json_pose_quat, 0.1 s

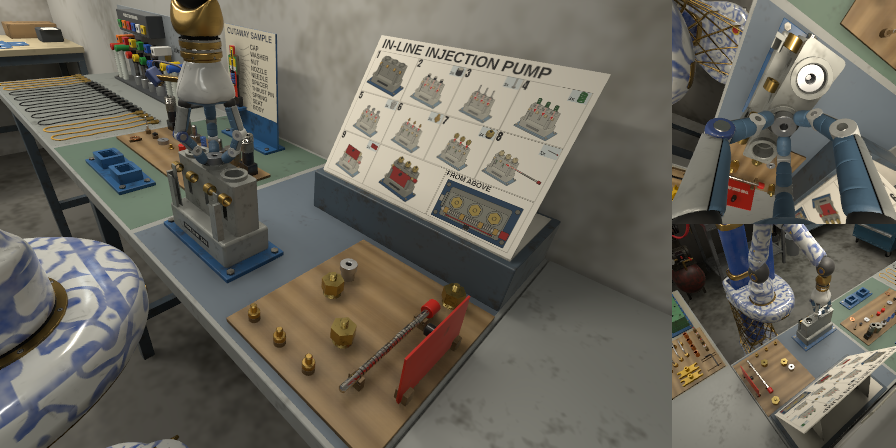R 412 104 980, 0 -1 -100, 100 -1 0, 27, tips 0 -21 146, 18 10 146, -19 11 146. Base. Camera 110 -453 1237, 63 56 -54, 69 -72 7
{"arm": {"position": [0.412, 0.104, 0.980], "rotation": [0.004, 0.712, 0.703, 0.000], "gripper": 0.027, "thumb": [0.000, -0.021, 0.146], "index": [0.018, 0.010, 0.146], "middle": [-0.019, 0.011, 0.146]}, "base": [0.000, 0.000, 0.000]}

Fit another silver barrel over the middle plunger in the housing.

{"arm": {"gripper": 0.031, "thumb": [0.000, -0.023, 0.146], "index": [0.020, 0.011, 0.146], "middle": [-0.021, 0.012, 0.146]}}
